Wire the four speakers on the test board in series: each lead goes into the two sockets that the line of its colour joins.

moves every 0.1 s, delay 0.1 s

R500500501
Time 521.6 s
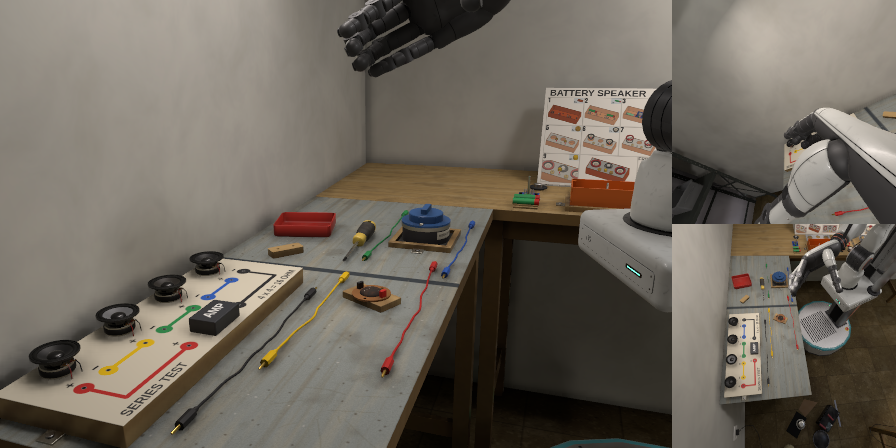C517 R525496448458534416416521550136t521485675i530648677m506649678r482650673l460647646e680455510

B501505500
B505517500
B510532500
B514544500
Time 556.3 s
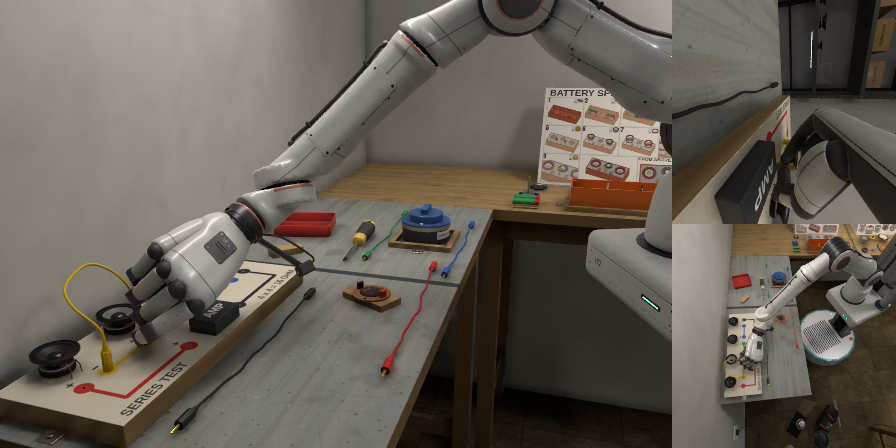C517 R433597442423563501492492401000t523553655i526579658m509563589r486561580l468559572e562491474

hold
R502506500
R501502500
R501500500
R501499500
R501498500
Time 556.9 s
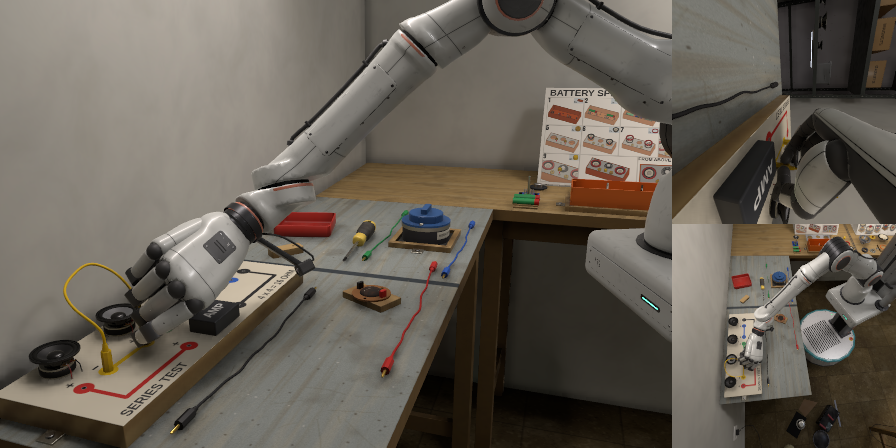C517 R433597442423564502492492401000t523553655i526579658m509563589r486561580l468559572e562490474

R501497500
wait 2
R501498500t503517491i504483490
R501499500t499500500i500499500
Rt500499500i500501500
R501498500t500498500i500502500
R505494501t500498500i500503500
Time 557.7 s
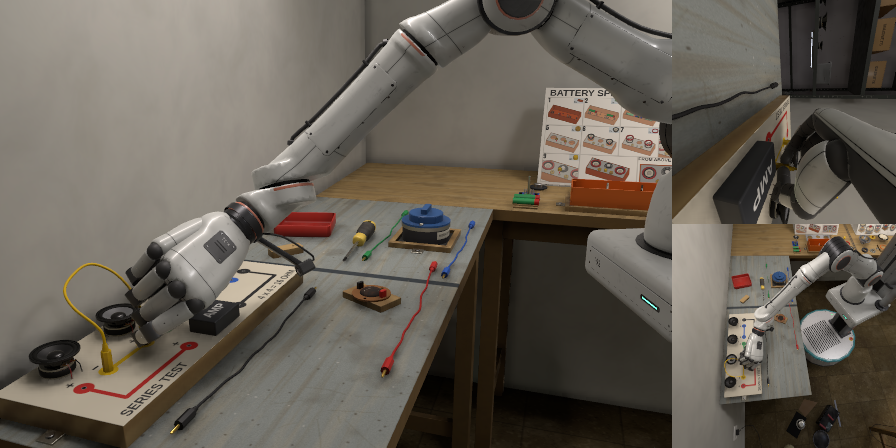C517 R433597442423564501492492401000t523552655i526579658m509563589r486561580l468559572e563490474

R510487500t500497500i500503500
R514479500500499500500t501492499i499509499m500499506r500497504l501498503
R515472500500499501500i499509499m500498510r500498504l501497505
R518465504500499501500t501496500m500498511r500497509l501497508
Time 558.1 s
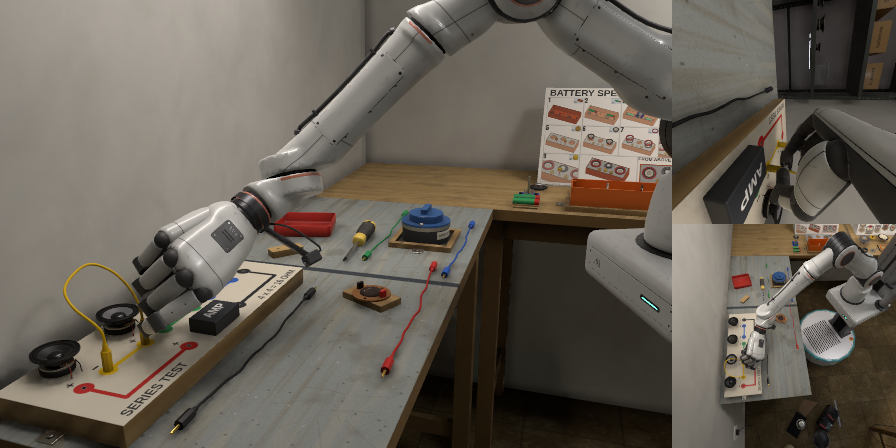C517 R436592442423564501492492401004t523548655i526583658m509563590r486560581l469559573e566485474

R522462510m500500509r500499507
R526472522500501498500m500500506r500500505
R529487534500503496500r500500503l501500502
R529497541500504495500m500500502r500500503l501500502
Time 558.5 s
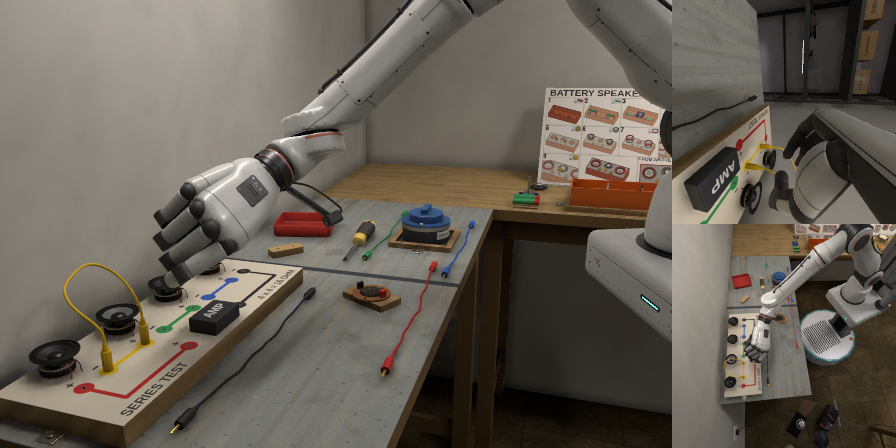C517 R446578447422563501492492401011t524544655i525591657m509562603r486558589l469556581e576473476

R529501543500505495500r500500503l501500503
R529503544500506495500r500500502
R528502543499506495500r500499502
R528501543499506495500
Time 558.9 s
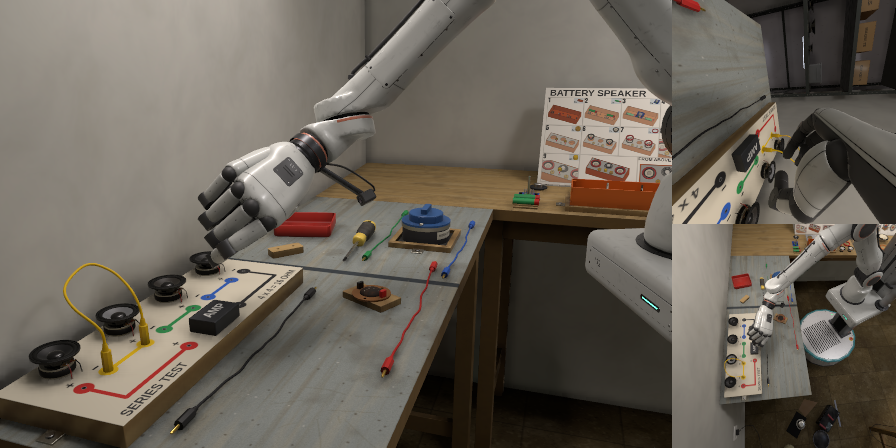C517 R458578465427568506485493401011t524544655i525591657m509561605r486558593l470556584e585467482

R528501543500506495500
R529501544500507495500
R529501542500507496500
R529502542500508496500
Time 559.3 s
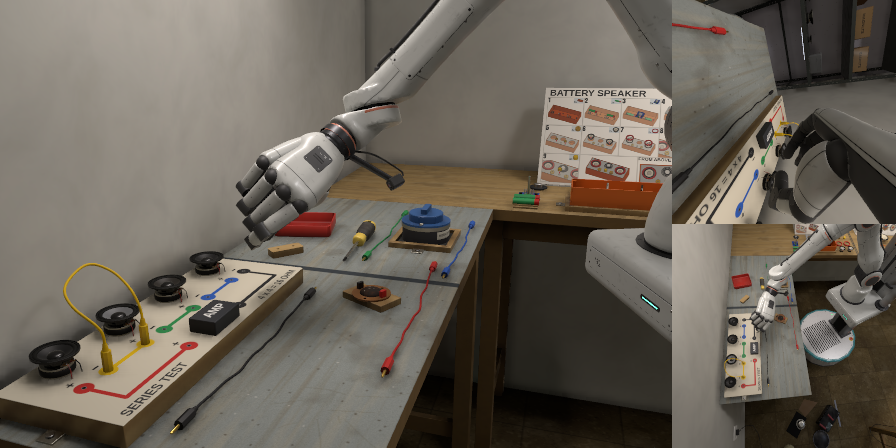C517 R470578484431572511476492403011t524544655i525591657m509561605r486557594l470556584e592463487

R528504543499508495500
R528505543499507495500
R528506543499508495500
R528507542499508496500
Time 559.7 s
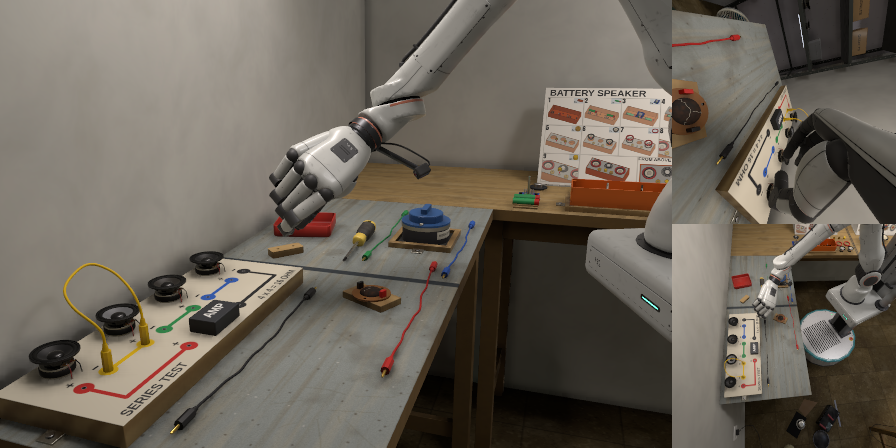C517 R482580503437576517466492406011t524544655i525591657m509561605r486557594l470556584e598460492

R528508542499508496500
R528510542499508495500
R527513541499508495500
R526517540498508495500
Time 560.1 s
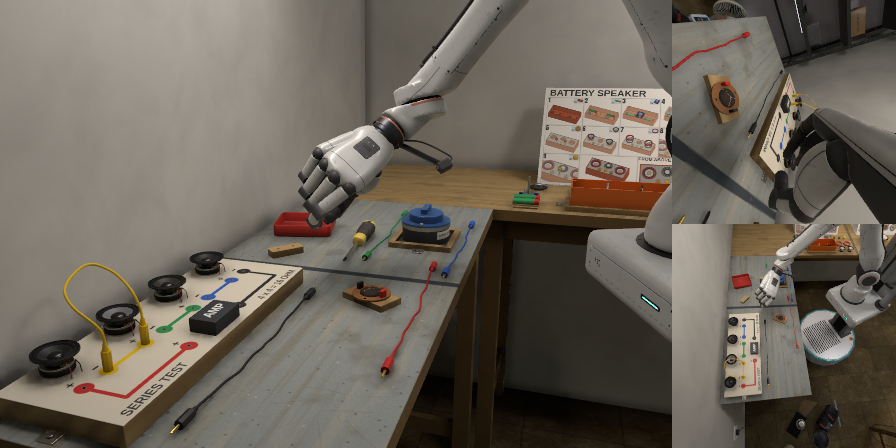C517 R494584522444580522455492411011t524544655i525591657m509561605r486557594l470556584e602460498

R525519539498507495500
R523521537498507495500
R520521530497506495500
R516517523498505496500
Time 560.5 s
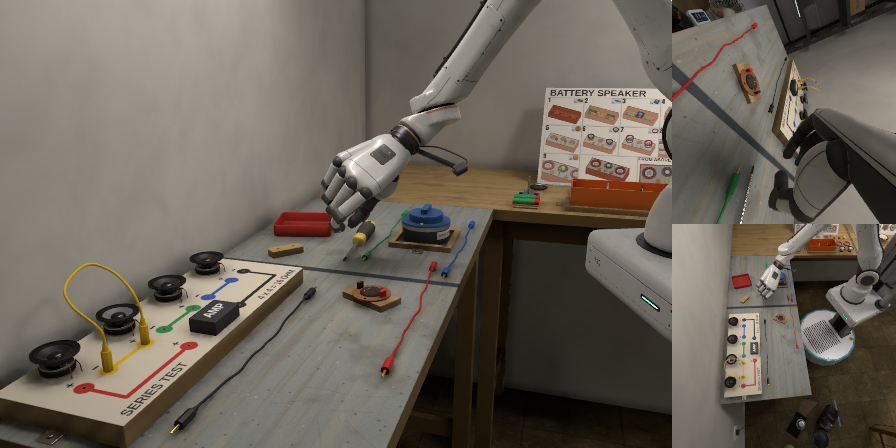C517 R504592540451584524445492417011t524544655i525591657m509561605r486557594l470556584e602463506

R511511516499503498500
R506505508
R502501502501501499500
hold
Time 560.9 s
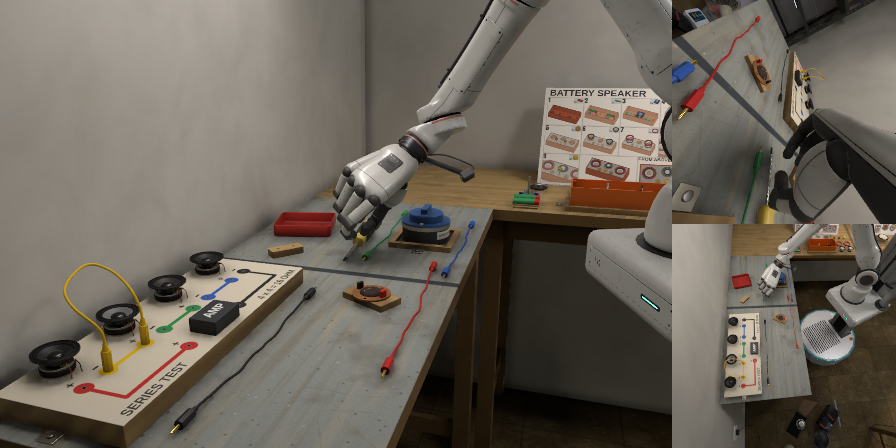C517 R509598547455586523442492419011t524544655i525591657m509561605r486557594l470556584e601466512

hold
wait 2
R500499499
hold
R500499499
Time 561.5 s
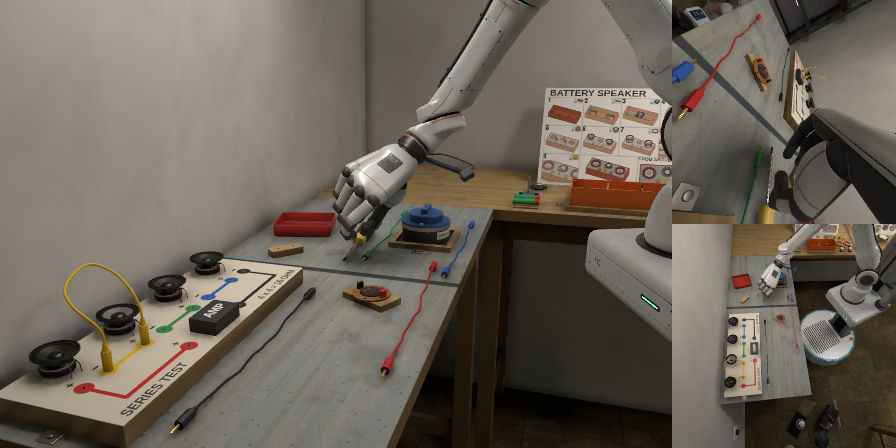C517 R509598547456586525441493420011t524544655i525591657m509561605r486557594l470556584e601466511

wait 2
R500504498t500503500i500496500
R499509497t500505500i500494500
R499512497
R500511499t500503500i501494500
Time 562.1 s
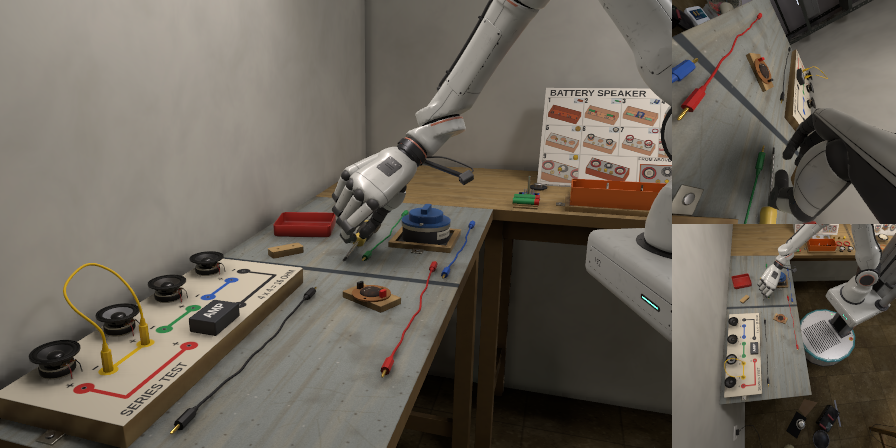C517 R509600547456586525441493420007t524546655i525588657m509561605r486557594l470556584e600467512

R501510500t500502499i501494499
R501509500t500502499i501494499
R501508499t500503500
R501507498t500503500
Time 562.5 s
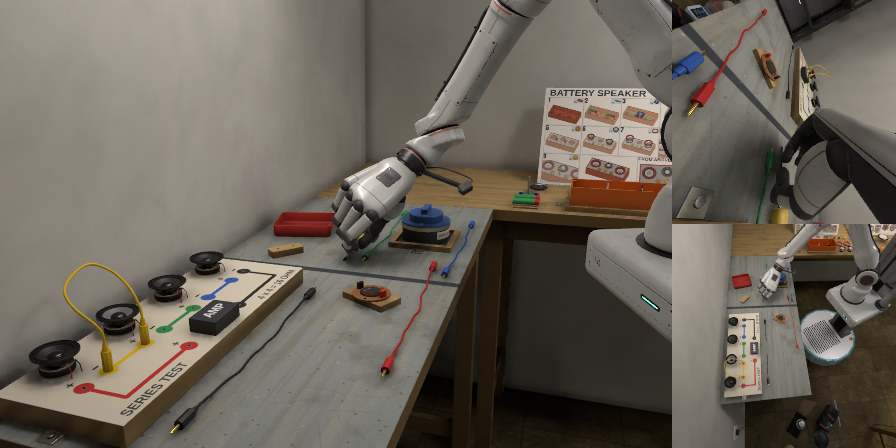C517 R509605547456586525441493420000t525550654i526581657m509561605r486557594l470556584e598469514

R503505497t500503500
R505504496t500501499i500498499
R507502495t501504497i501494497m500500497r500501497l500500498
R510500492t502508496i502490495m500499495r500500496l501500496
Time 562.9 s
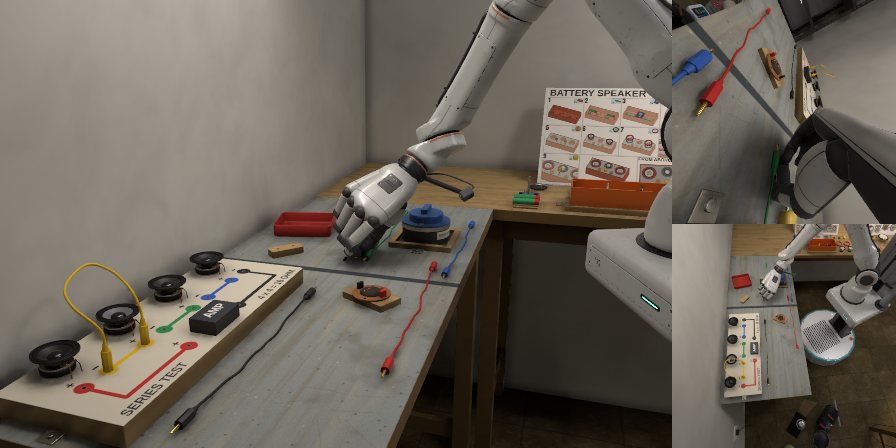C517 R510608546456586525441493420000t524553654i526579656m509561605r486557594l470556584e597470515

R511499491t501507497i501492496r500500496l501501496
R511499492t499499503i499505503m499500503r500500502l500500502
R511499492t499498503m500500503r500500503l500500503
R511499491m500500503
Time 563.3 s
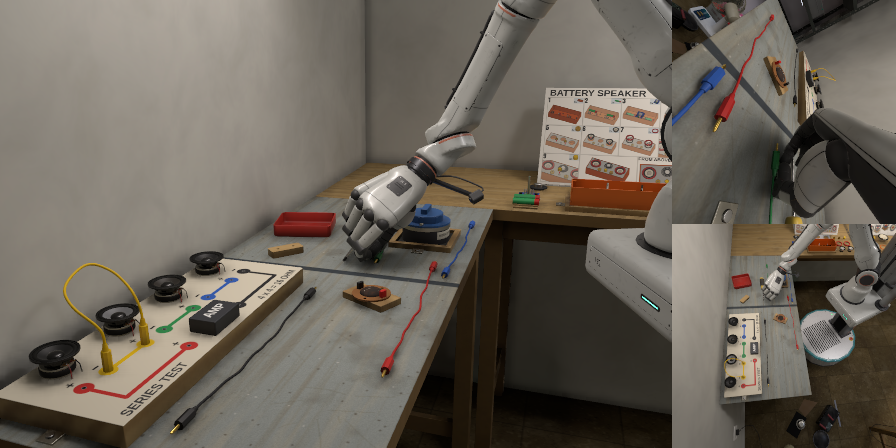C517 R514608543456586525441493420000t525556652i527574654m509561601r486557590l470556581e599468513

R511499491m500501502r500500501l500500501
R511500492
R510500492t501499500
R510500492
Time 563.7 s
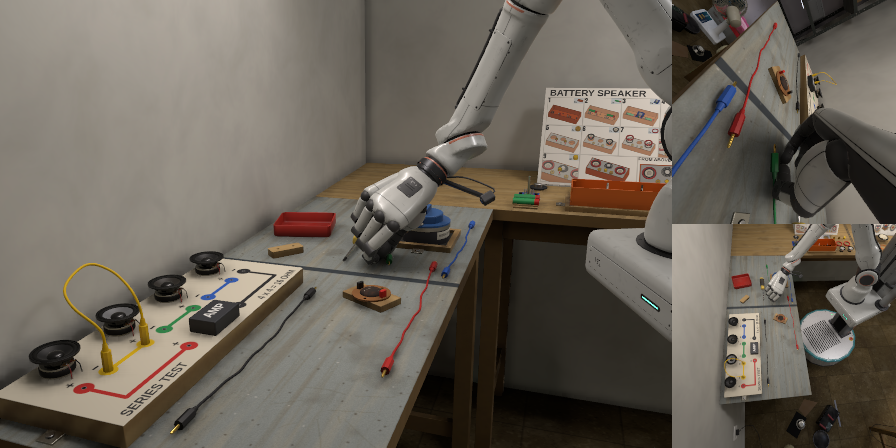C517 R519608539456586525441493420000t524555655i526579657m509561605r486557593l469556584e601466512

R507500495
hold
hold
Ri500499499
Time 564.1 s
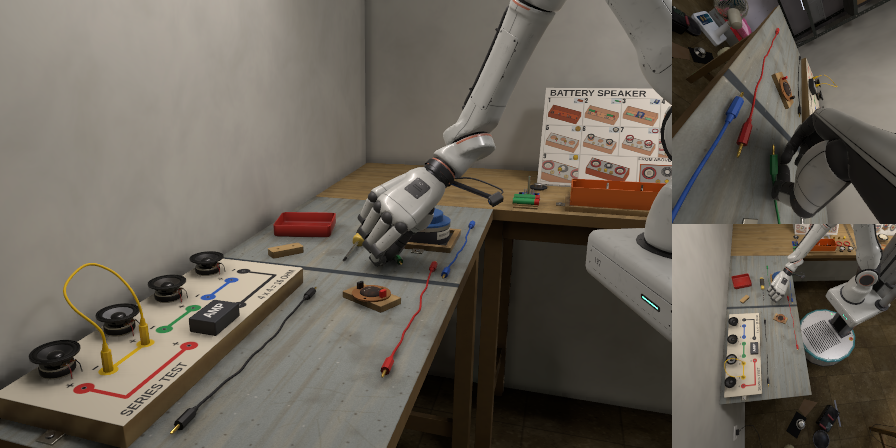C517 R521608537456586525441493420000t525554655i526580657m509562605r486557593l469556584e603465511

hold
R500497500t500494500i499504499
R499490500t500487500i498510500
R498485501499501500500t500489500
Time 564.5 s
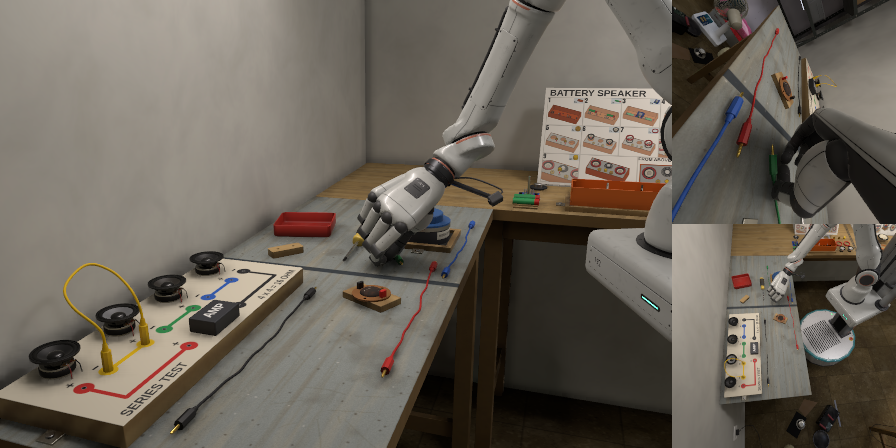C517 R521608537456586525441493420000t525553655i526580656m509562605r486557593l469556584e603465511

R499487502496505499500t500494500
R501490504493509497500t500499500i500502500
R502493504491511496500t500501500
R502494504490512496500
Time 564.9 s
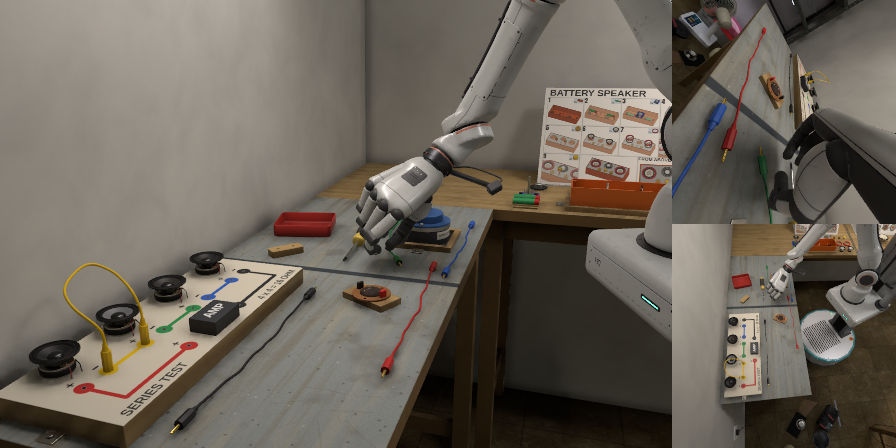C517 R521603538460589523435490425012t525543655i525589656m509562606r486557593l469556584e605463508

R502495504489513496500
R502495504489513496500
R503496504489513496500
R503497504489514497500
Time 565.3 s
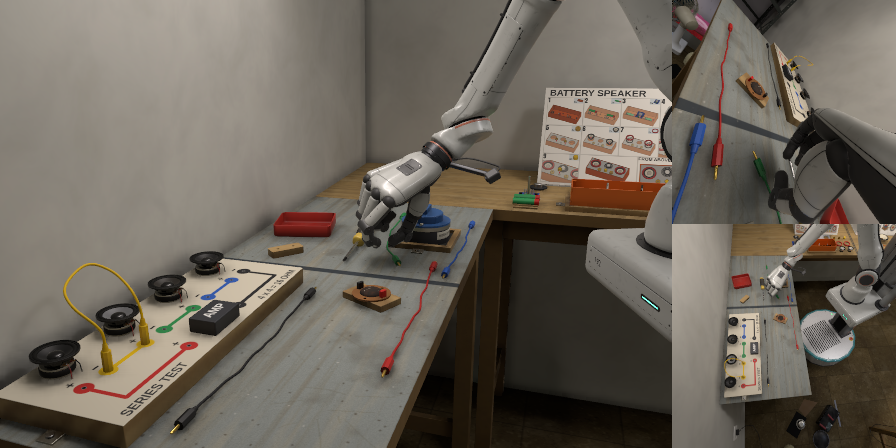C517 R522601540470594514421484441011t525544655i525589656m509562606r486557593l469556584e606462508

R503497504489514497500
R503497504490513496500
R503497504490513496500
R503498504489513497500
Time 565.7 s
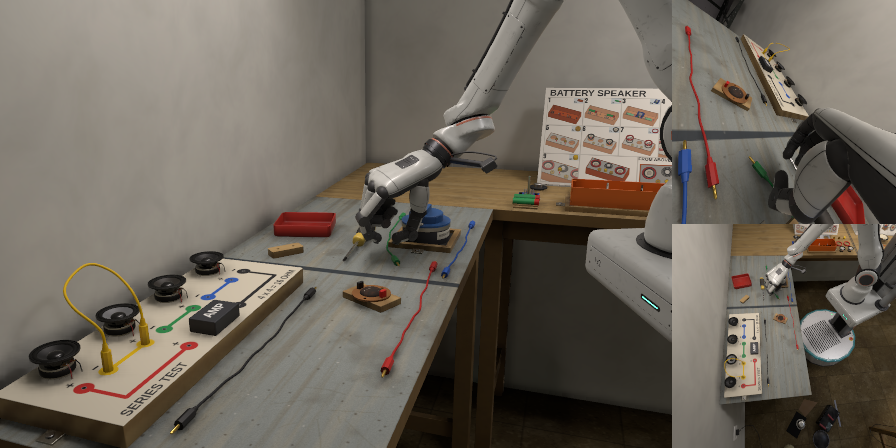C517 R524600541477597503410480462011t525544655i525589656m509562606r486557593l469556584e607462509

R503498504489513497500
R503498504489514497500
R503497504489514497500
R504498504490513497500
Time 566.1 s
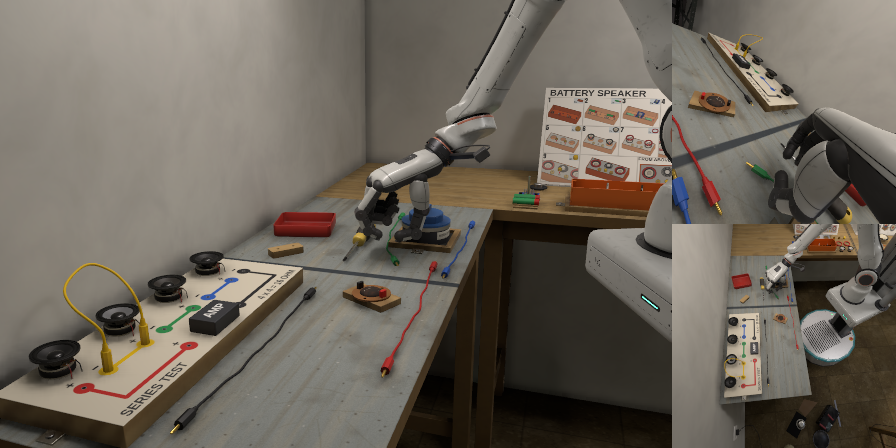C517 R525599543482598490403481485011t525544655i525589656m509562606r486557593l469556584e608462510

R504498504490513497500
R504498504489513497500
R503498504489513498500
R503498504489513498500
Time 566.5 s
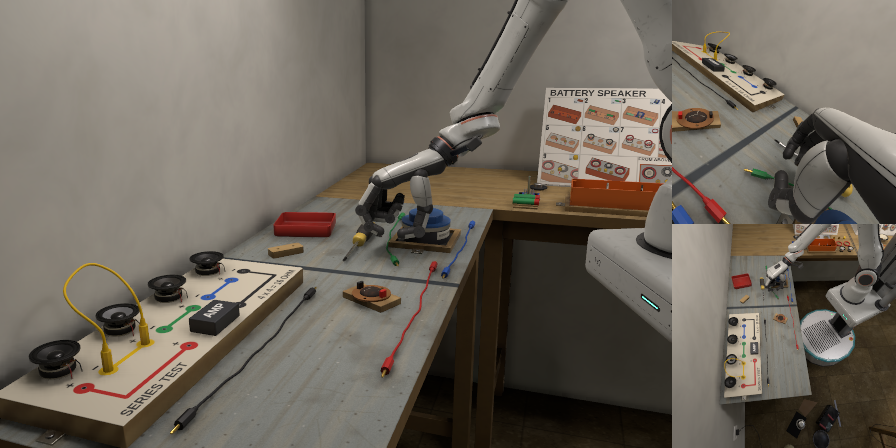C517 R527599544483596477401485508011t525544655i525589656m509562606r486557593l469556584e609462511

R504499503490512498500
R503499503492510498500
R503499502494508498500
R502498501496505499500
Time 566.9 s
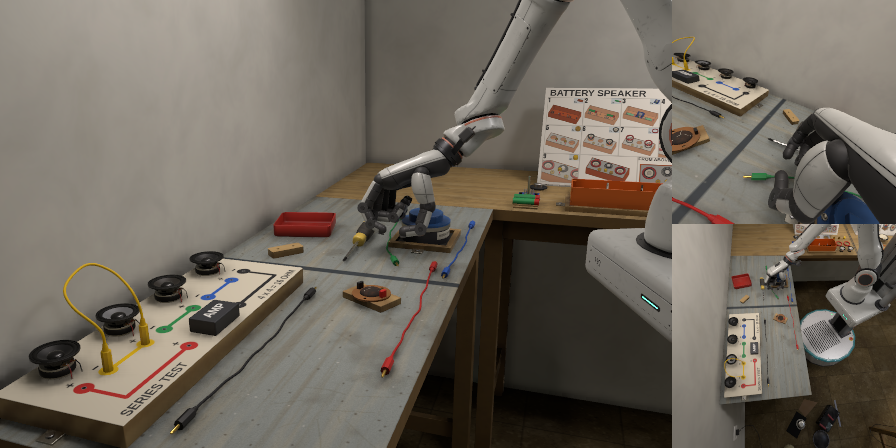C517 R528598545481592466404491528011t525544655i525589656m509562606r486557593l469556584e610462512

hold
R500499500
hold
hold
R500504494500498500500
